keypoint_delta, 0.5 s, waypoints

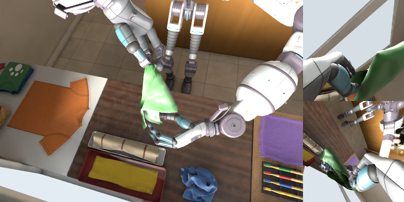R -22 380 285, 40 50 -77, 47 60 64, 0, tips 22 50 153, 31 65 155, 6 59 153. L -23 638 237, -85 11 52, 52 0 85, 28, tips 21 -34 153, 30 -82 155, 6 -82 154. Base. Camera 1812, -6 89 45, 100 7 0

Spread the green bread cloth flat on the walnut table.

R500500500498497497503503503t504528488i498480491m501491496 L500500500494500491505500509t500495500i500506500m500505500 B500500500
